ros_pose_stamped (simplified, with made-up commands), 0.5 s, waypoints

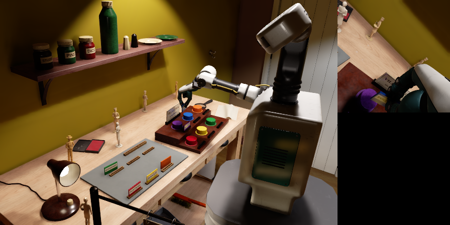R 476 -588 1073, 6 -7 -100, 99 -9 7, 0, tips 15 39 124, 24 52 125, 6 54 125, -10 42 56, -22 41 51. Base. Camera -13 756 1684, 36 -83 -42, -91 -40 2
pose: {position: {x: 0.4760, y: -0.5885, z: 1.0732}, orientation: {x: 0.740, y: 0.671, z: 0.000, w: 0.044}}
gripper: {position: 0.0000}
thumb: {thumb_x: 0.0152, thumb_y: 0.0387, thumb_z: 0.1243}
index: {index_x: 0.0241, index_y: 0.0525, index_z: 0.1254}
middle: {middle_x: 0.0060, middle_y: 0.0543, middle_z: 0.1252}
ring: {ring_x: -0.0100, ring_y: 0.0421, ring_z: 0.0563}
little: {little_x: -0.0218, little_y: 0.0414, little_z: 0.0514}
base: {forward: 0.0000, left: 0.0000, turn_left: 0.000}

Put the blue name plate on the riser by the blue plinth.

pose: {position: {x: 0.4398, y: -0.7110, z: 1.1216}, orientation: {x: 0.742, y: 0.668, z: -0.005, w: 0.050}}
thumb: {thumb_x: 0.0161, thumb_y: 0.0496, thumb_z: 0.1206}
index: {index_x: 0.0230, index_y: 0.0471, index_z: 0.1230}
middle: {middle_x: 0.0064, middle_y: 0.0502, middle_z: 0.1230}
ring: {ring_x: -0.0105, ring_y: 0.0416, ring_z: 0.0567}
little: {little_x: -0.0212, little_y: 0.0406, little_z: 0.0520}
